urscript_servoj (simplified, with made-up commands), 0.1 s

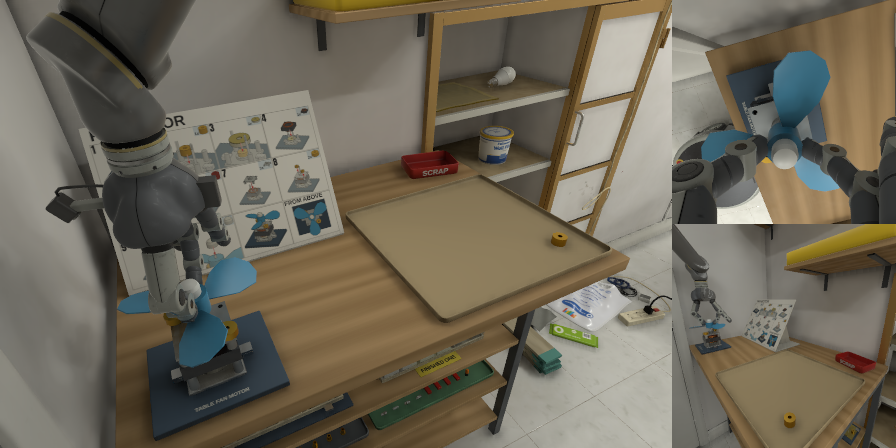R joints -54 61 -13 70 -3 58 41, 543 491 153, 4 -1 -100, 95 -30 4, 29, tips 0 -27 175, 30 106 172, 0 26 177, -30 106 172. Torso joints 902. Base. Camera 117 463 488, 78 -32 -55, -41 -91 -5
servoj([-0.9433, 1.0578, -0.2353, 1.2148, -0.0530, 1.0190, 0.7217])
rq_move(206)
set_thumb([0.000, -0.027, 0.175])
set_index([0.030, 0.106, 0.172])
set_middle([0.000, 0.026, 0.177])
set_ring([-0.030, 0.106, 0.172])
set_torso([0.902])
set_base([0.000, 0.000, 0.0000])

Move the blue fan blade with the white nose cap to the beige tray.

servoj([-0.9441, 1.0532, -0.2363, 1.2152, -0.0557, 1.0253, 0.7202])
rq_move(230)
set_thumb([0.000, 0.005, 0.161])
set_index([0.030, 0.109, 0.169])
set_middle([0.000, -0.021, 0.152])
set_ring([-0.030, 0.109, 0.169])
